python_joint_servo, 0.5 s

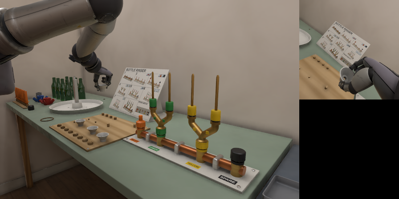R joints 119 48 56 135 -138 -53 113, 450 -16 197, 13 33 -93, 99 0 14, 17, tips 13 18 104, 13 58 104, 5 38 53, -9 36 47. Torso joints 760. Base. Camera -16 -775 318, 69 70 -20, 71 -71 -1
arm.servo_j([2.071, 0.832, 0.978, 2.353, -2.405, -0.932, 1.977])
arm.gripper.move(0.017)
arm.move_thumb(0.013, 0.018, 0.104)
arm.move_index(0.013, 0.058, 0.104)
arm.move_middle(0.005, 0.038, 0.053)
arm.move_ring(-0.009, 0.036, 0.047)
torso.move(0.760)
base.move(0.000, 0.000, 0.000)

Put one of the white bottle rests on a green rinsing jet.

arm.servo_j([2.299, 1.102, 0.923, 2.345, -2.179, -1.127, 1.868])
arm.gripper.move(0.002)
arm.move_thumb(0.014, 0.028, 0.102)
arm.move_index(0.014, 0.049, 0.103)
